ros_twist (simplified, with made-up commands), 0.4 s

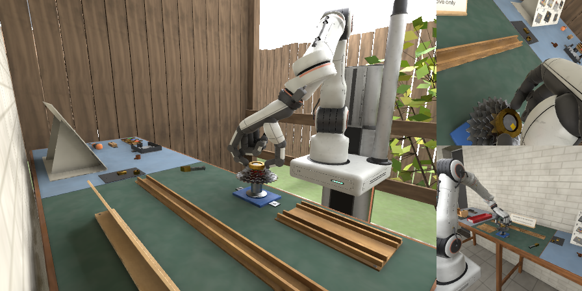R 573 55 89, -2 0 -100, 43 -90 -1, 27, tips 24 33 155, 24 100 156, 9 62 105, -14 57 93, -30 56 84. Base. Camera 1059 499 302, -60 -77 -22, -78 62 -2

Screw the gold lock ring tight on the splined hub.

twist: {linear: {x: 0.000, y: -0.002, z: -0.001}, angular: {x: 0.02, y: 0.00, z: 1.54}}
gripper: {position: 0.027}
thumb: {thumb_x: 0.000, thumb_y: 0.002, thumb_z: 0.000}
index: {index_x: 0.000, index_y: -0.004, index_z: 0.000}
middle: {middle_x: 0.000, middle_y: 0.000, middle_z: 0.003}
ring: {ring_x: 0.000, ring_y: 0.000, ring_z: 0.000}
little: {little_x: 0.000, little_y: 0.000, little_z: 0.000}
cmd_vel: {linear: {x: 0.000, y: 0.000}, angular: {z: 0.000}}
